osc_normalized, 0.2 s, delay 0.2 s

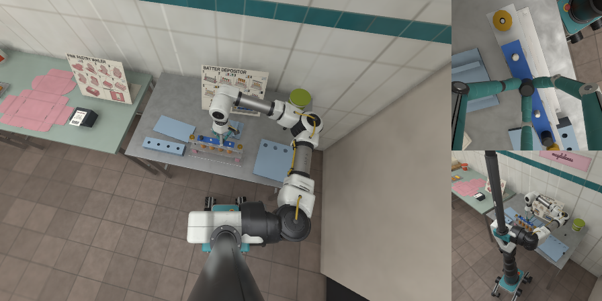R 434 16 226, -1 0 -100, -46 89 0, 17, tips 0 -15 199, 13 7 199, -12 7 199. Base. Head 0 69. Camera 38 -5 1095, 36 0 -93, 0 -100 0

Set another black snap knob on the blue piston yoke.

[0.000, 0.001, -0.005, 0.010, -0.006, 0.000, 0.98, 0.000, 0.000, 0.000, 0.000, 0.000, 0.000, 0.000, 0.000, 0.000, 0.000, 0.000, 0.000, 0.000, 0.000]
